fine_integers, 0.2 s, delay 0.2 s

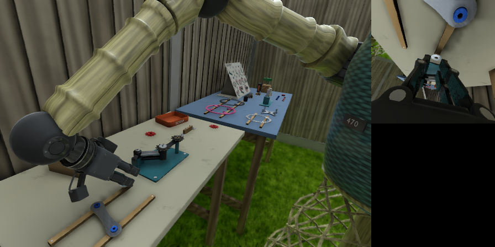R 747 3 50, -36 -58 -73, 85 -52 -1, 24. Camera 609 415 369, -2 -93 -38, -100 0 6
74656,293,4954,22902,12925,-9101,2369

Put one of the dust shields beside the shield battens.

74765,241,3749,22909,12928,-9095,2247
